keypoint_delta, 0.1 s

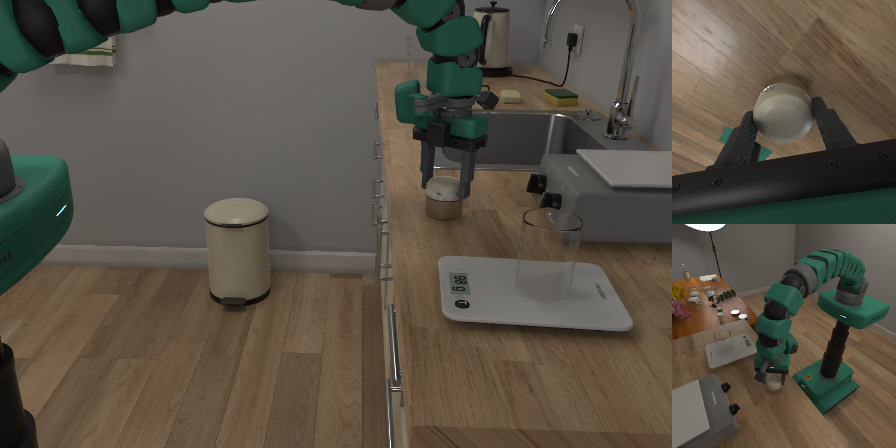R 185 366 1038, 0 100 0, 76 0 -65, 61. Camera 417, 0 39 92, 100 -1 0

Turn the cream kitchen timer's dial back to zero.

R501508501497500482497501516
